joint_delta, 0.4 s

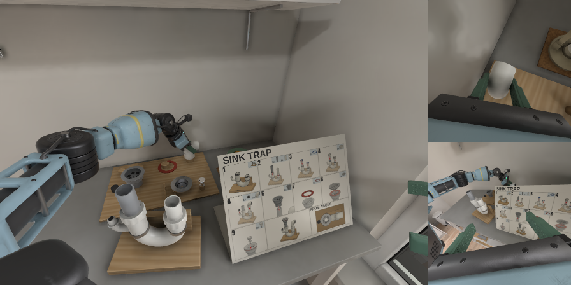R joints 71 48 -19 125 -78 69 -12, 443 -138 341, 23 89 -40, 96 -27 -4, 110. L joints 106 43 -93 46 -76 45 -43, 737 438 84, 55 -18 -81, -56 -80 -20, 43. Torso joints 420. Base. Camera 187 41 548, 75 38 -55, 45 -89 0

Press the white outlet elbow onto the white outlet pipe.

L584612469742423537643490 B500500500
